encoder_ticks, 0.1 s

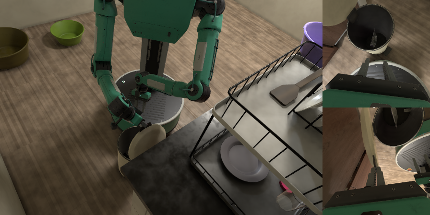R joints 21 3 -27 92 -130 99 77, 504 25 615, -19 57 -80, -67 -67 -32, 5. L joints 53 3 -129 103 -158 85 109, 292 -24 453, 41 4 -91, -29 -94 -18, 40. Torso joints 488. Camera 1120 54 1556, -62 4 -78, -11 98 14
2285,2085,1737,3097,565,3174,2930,5,2648,2082,584,3220,245,3013,3290,40,488

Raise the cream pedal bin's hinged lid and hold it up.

2285,2085,1736,3097,565,3174,2929,7,2639,2078,586,3243,248,3044,3301,40,488
